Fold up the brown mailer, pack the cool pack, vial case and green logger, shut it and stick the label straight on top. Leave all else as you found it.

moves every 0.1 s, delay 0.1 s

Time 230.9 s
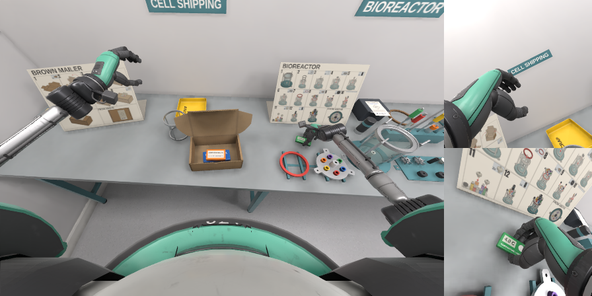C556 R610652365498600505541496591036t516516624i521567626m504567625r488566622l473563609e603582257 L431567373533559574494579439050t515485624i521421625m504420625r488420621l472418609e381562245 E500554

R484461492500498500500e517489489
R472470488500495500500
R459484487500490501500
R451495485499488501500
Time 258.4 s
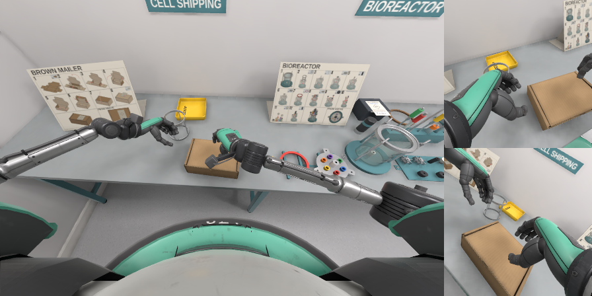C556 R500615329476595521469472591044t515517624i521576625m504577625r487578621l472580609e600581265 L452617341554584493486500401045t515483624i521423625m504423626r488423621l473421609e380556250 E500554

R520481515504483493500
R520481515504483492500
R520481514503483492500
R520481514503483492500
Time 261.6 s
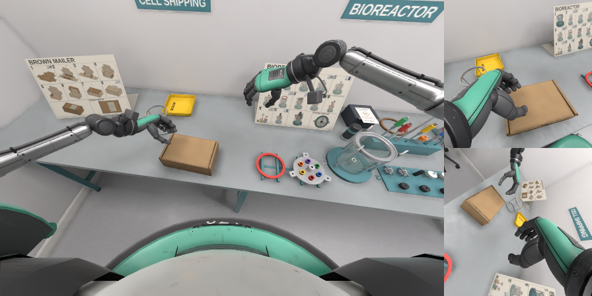C556 R534584352498596529402493516045t515517624i521576625m504577625r487578621l472580609e613545274 L452614340554584492486500401045t515483624i521423625m504423626r488423621l473421609e377554251 E500554

B496445518
B496443519
B495442519
B495441520
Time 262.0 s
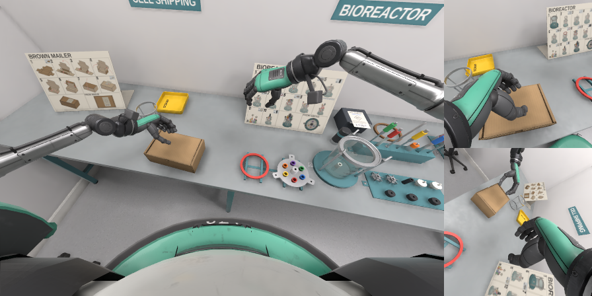C556 R534584352498596529402493516045t515517624i521576625m504577625r487578621l472580609e613545274 L451614340554584492486500401045t515483624i521423625m504423626r488423621l473421609e377554251 E500554

B495440520
B496440520
B496441519
B495442519
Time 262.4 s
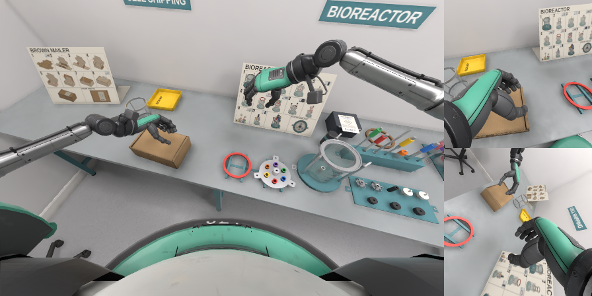C556 R534584352498596529402493516045t515517624i521576625m504577625r487578621l472580609e612545274 L451614341554584493486500401045t515483624i521423625m504423626r488423621l473421609e376554251 E500554

B495443519
B496444518
B496447517
B496449517
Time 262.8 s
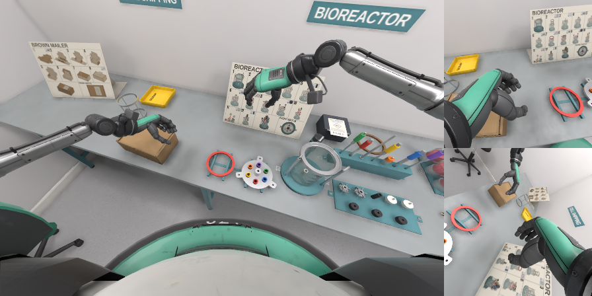C556 R534584352498596529402493516045t515517624i521576625m504577625r487578621l472580609e613545274 L451614341554584493486500401045t515483624i521423625m504423626r488423621l473421609e377554251 E500554

B496452516
B496454515
B496458514
B497462513
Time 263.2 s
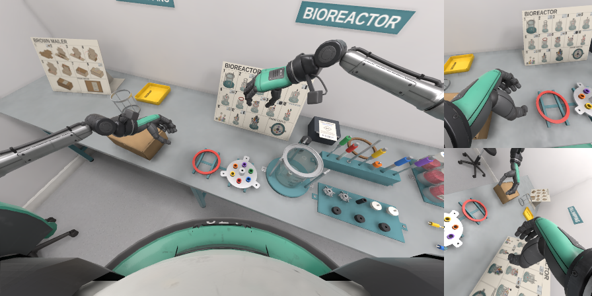C556 R534584352498596529402493516045t515517624i521576625m504577625r487578621l472580609e613545274 L451614340554584492486500401045t515483624i521423625m504423626r488423621l473421609e377554250 E500554

B497466511
B497470510
B498474509
B498479507
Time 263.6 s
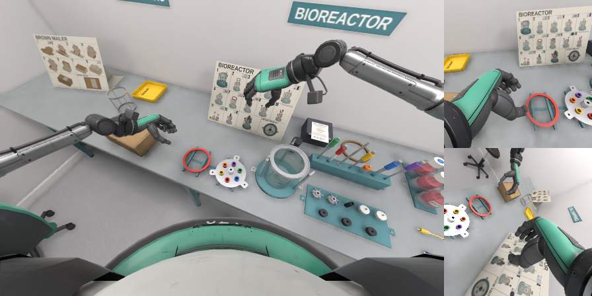C556 R534584352498596529402493516045t515517624i521576625m504577625r487578621l472580609e614545274 L451614340554584492486500401045t515483624i521423625m504423626r488423621l473421609e378554250 E500554

B498483505
B499488504
B500493502
hold
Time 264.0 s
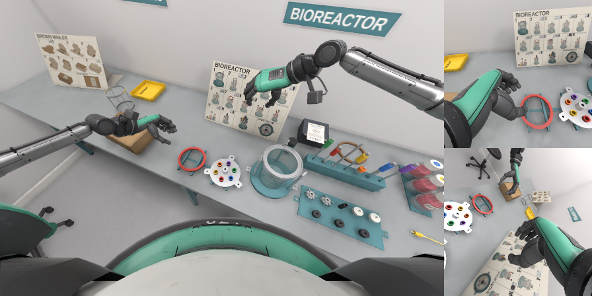C556 R534584352498596529402493516045t515517624i521576625m504577625r487578621l472580609e614545274 L451614341554584492486500401045t515483624i521423625m504423626r488423621l473421609e378554250 E500554

hold
hold
hold
hold
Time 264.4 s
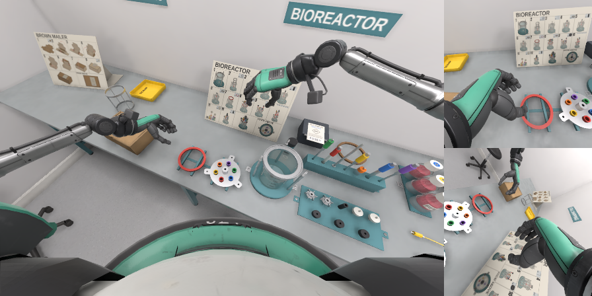C556 R534584352498596529402493516045t515517624i521576625m504577625r487578621l472580609e616545274 L451614340554584492486500401045t515483624i521423625m504423626r488423621l473421609e380554249 E500554

hold
hold
hold
R516502500500493497500
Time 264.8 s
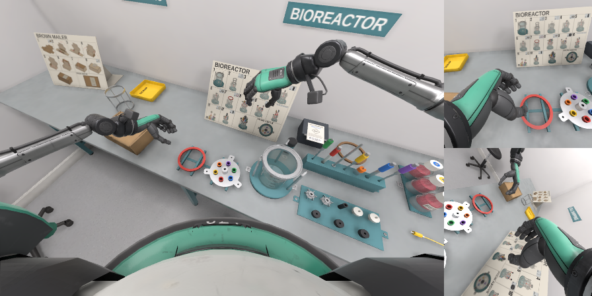C556 R534584352498596529402493516045t515517624i521576625m504577625r487578621l472580609e615545274 L451614340554584492486500401045t515483624i521423625m504423626r488423621l473421609e379554250 E500554

R532505499500486493500
R540507499500483492500
R540507499500483492500
R539507500500483492500
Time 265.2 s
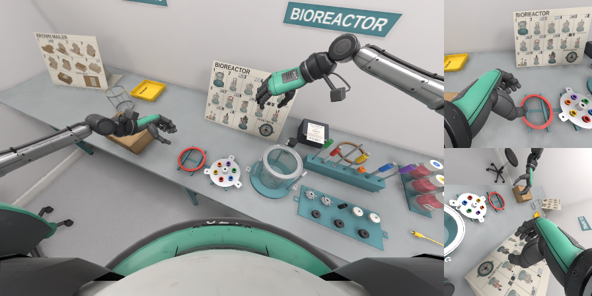C556 R548586351501596529400502496045t515517624i521577625m504577625r487578621l472580609e617545272 L451614340554584492486500401045t515483624i521423625m504423626r488423621l473421609e379554250 E500554

R539507500500483491500
R539507499500483491500
R539506499500483491500
R539506499500483492500e500494502
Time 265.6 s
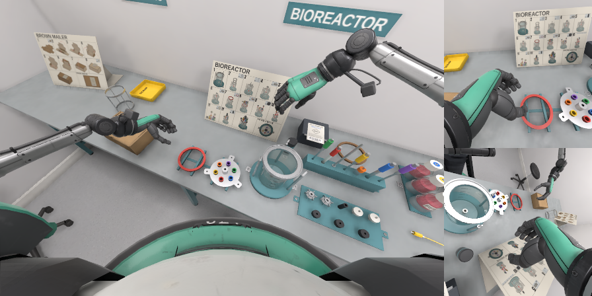C556 R565589351505595530405514471045t515517624i521577625m504577625r487578621l472580609e618544271 L451614340554584492486500401045t515483624i521423625m504423626r488423621l473421609e380554249 E500554

R538507500500483492500
R539507500500483491500
R538507499500483491500
R538507499500484491500
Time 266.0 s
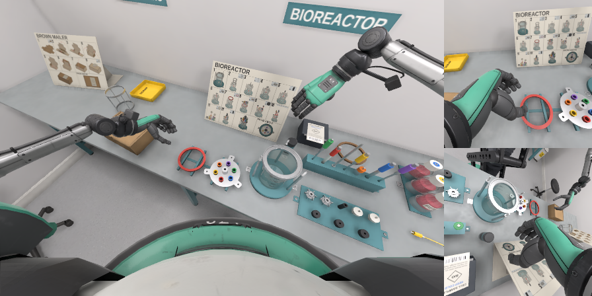C556 R582592351508594532418525448045t515517624i521577625m504577625r487578621l472580609e617543272 L451614340554584492486500401045t515483624i521423625m504423626r488423621l473421609e379554250 E500554

R539507499500484491500
R539507499500483491500
R538508499500483491500
R532515502500485492500
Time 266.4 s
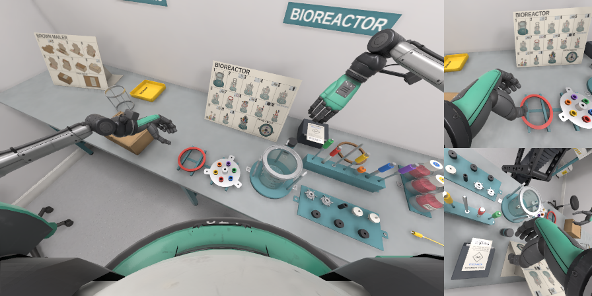C556 R599596350512593534437534430045t515517624i521577625m504577625r487578621l472580609e617542273 L451614340554584492486500401045t515483624i521423625m504423626r488423621l473421609e379554250 E500554

R524524504500487493500
R516533507500488494500e492506510
R510539509500490494500e489508513
R508542510500490494500
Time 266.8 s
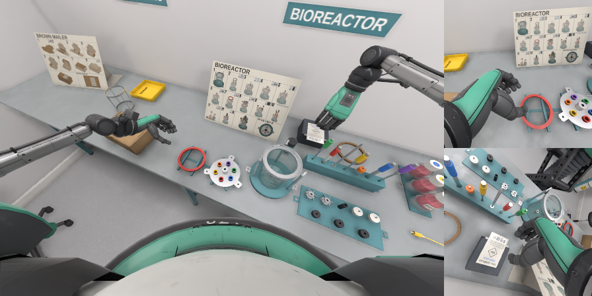C556 R609609353514592537457539418045t515517624i521577625m504577625r487578621l472580609e614545277 L451614340554584492486500401045t515483624i521423625m504423626r488423621l473421609e379554250 E500554

R507539509500491495500
R505524505500495497500
R501508502
hold
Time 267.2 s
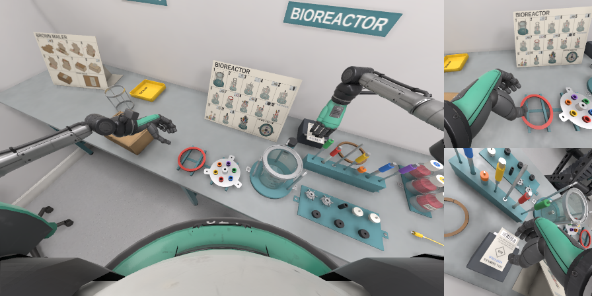C556 R611620356515592537466540415045t515517624i521577625m504577625r487578621l472580609e609548280 L451614340554584492486500401045t515483624i521423625m504423626r488423621l473421609e379554249 E500554

hold
hold
hold
R499509496
R497519492
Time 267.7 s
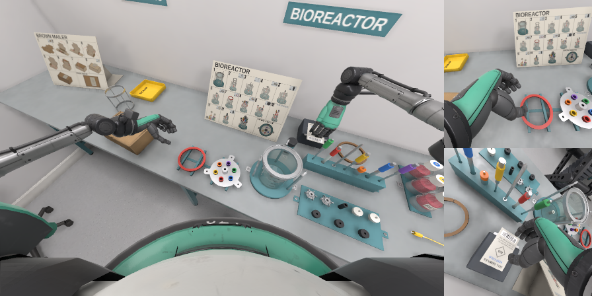C556 R611620356515591538466541415045t515517624i521577625m504577625r487578621l472580609e609548280 L451614340554584492486500401045t515483624i521423625m504423626r488423621l473421609e379554250 E500554

R496523491
R497522492501499500500
R498519494502499500500
R499516498504500499500
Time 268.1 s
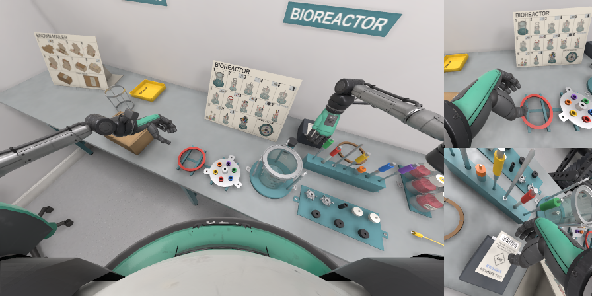C556 R609629353515591538467541415045t515517624i521577625m504577625r487578621l472580609e610552278 L451614340554584492486500401045t515483624i521423625m504423626r488423621l473421609e379554250 E500554

R500513502507500497500
R502510504510500496500
R503506506509500497500
R503502507507500498500
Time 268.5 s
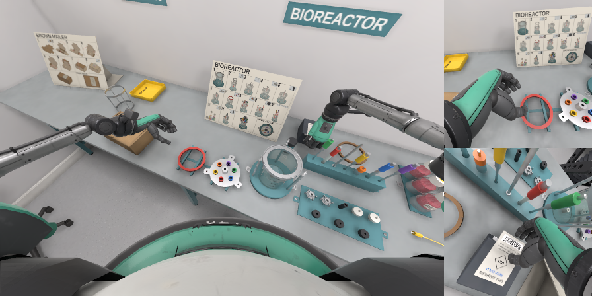C556 R610635353518586547469550420045t515517624i521577625m504577625r487578621l472580609e612554275 L451614340554584492486500401045t515483624i521423625m504423626r488423621l473421609e379554249 E500554

R501500505
R500500502501500499500
hold
R500499500
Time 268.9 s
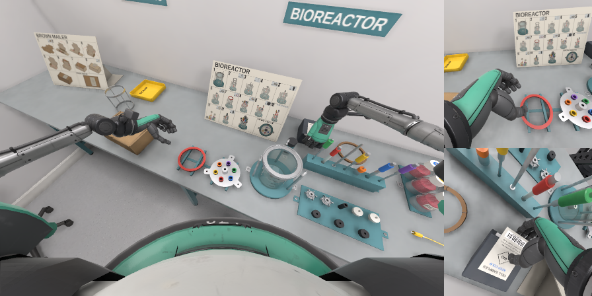C556 R610636356520583552470556423045t515517624i521577625m504577625r487578621l472580609e612554274 L451614340554584492486500401045t515483624i521423625m504423626r488423621l473421609e379554250 E500554

hold
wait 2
R500499499
hold
hold
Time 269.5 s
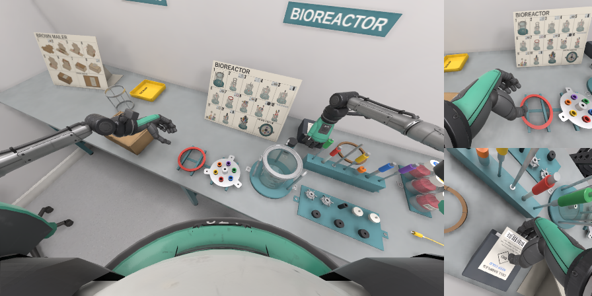C556 R610635356521583552470556423045t515517624i521577625m504577625r487578621l472580609e613554274 L451614340554584492486500401045t515483624i521423625m504423626r488423621l473421609e379554249 E500554

hold
Rt500505500i500495500m500495500r500496500l500494500
R500499499499500501500
Ri500495500m500495500r500495500l500494500
R499498499499500500500t500504500i500495500m500495500r500496500l500494500
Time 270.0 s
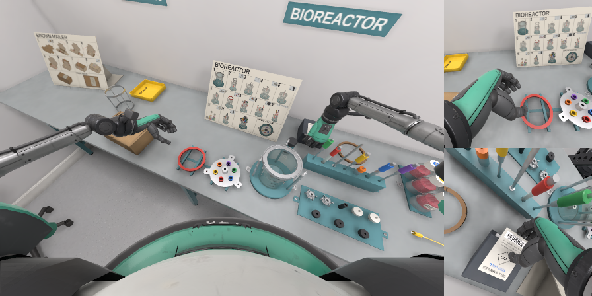C556 R610635355520583551469555422037t515520624i521572625m504573625r488574621l472574609e613554274 L451614340554584492486500401045t515483624i521423625m504423626r488423621l473421609e379554250 E500554

R499498498499500500500t500504500i500495500m500495500r500496500l500494500
R499498498499500500500t500504500i500495500m500495500r500496500l500495500
R500499498499500500500t500504500i500495500m500495500r500496500l500495500
R500499499499500501500t500505500i500495500m500495500r500496500l500495500
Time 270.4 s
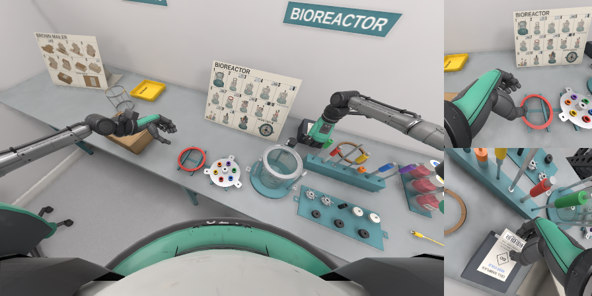C556 R610635355520584550469554422027t515525624i521567625m504567625r488569621l472568609e613553274 L451614340554584492486500401045t515483624i521423625m504423626r488423621l473421609e379554250 E500554

R500498499499500501500i500495500m500495500r500496500l500495500
R499498498499500500500t499505500i500495500m500495500r500496500l500495500
R499498498499500500500t499505500i500495500m500495500r500496500l500495500
R500499498498500501500t500505500i500494500m500494500r500496500l501495500
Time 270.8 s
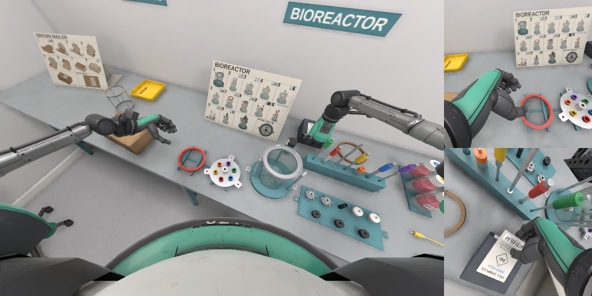C556 R610634354519585549469553421014t515531625i521560626m504560626r488564621l472561609e613553274 L451614340554584492486500401045t515483624i521423625m504423626r488423621l473421609e379554250 E500554

R500498499t500505500i500494500m500494500r500496500l501495500
R499498499t500505500i500494500m500494500r500496500l500495500
R499498499499500500500t500505500i500494500m500494500r500496500l500495500
R500499498t500505500r500496500
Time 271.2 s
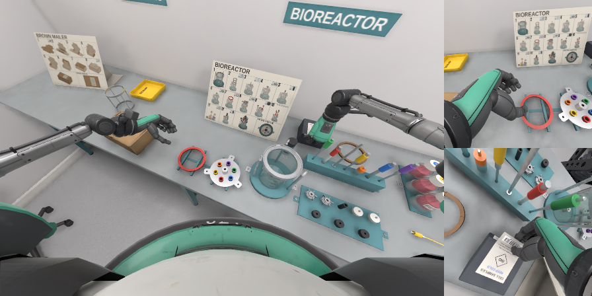C556 R610633353518586547468551420002t515536625i521553626m504553626r488559621l472555609e613553274 L451614340554584492486500401045t515483624i521423625m504423626r488423621l473421609e379554250 E500554

R500499499t500502499i500497499m500499499r500494500l500496500
Rt501509497i499495498m500499499r500490500l500495500
Rt502516494i499493497m500498498r500491500l500496500
Rt502521492i499494497m500497498
